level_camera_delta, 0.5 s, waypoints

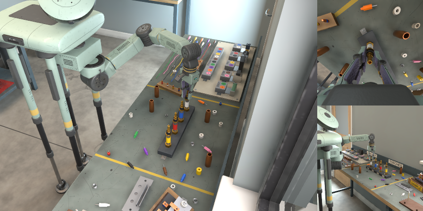R 146 877 1130, 0 100 0, 63 0 -78, 19. Base. Camera 1854, 0 64 77, 100 0 0

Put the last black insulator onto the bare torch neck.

R500500499500500500515 B500500500
